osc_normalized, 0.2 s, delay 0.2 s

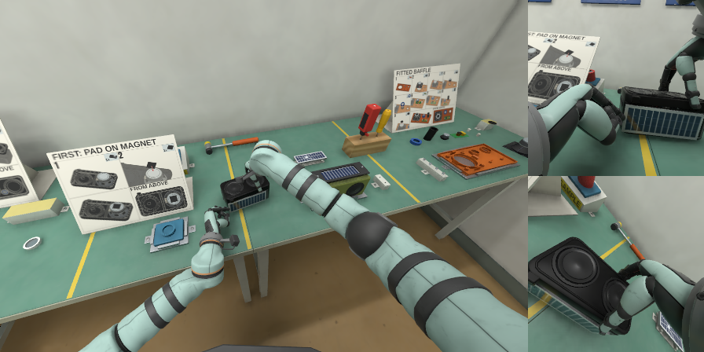R 621 57 73, 0 0 -100, 92 38 0, 79, tips 1 -6 103, 16 85 105, 2 87 105. L 526 137 35, 79 -42 -45, -59 -72 -37, 0, tips 17 -37 67, 15 -39 104, 5 -37 63. Base. Head 2 37. Camera 148 3 567, 71 2 -70, 3 -100 0

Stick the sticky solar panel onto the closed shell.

[0.008, -0.013, -0.001, 0.000, 0.000, 0.000, -0.60, 0.000, 0.000, 0.000, 0.000, 0.000, 0.000, 0.000, 0.000, 0.000, -0.021, 0.023, 0.006, 0.000, 0.000, 0.000, 1.00, 0.000, 0.000, 0.000, 0.003, -0.008, 0.000, 0.000, 0.000, 0.000, 0.000, 0.000, 0.000, 0.000, 0.000]
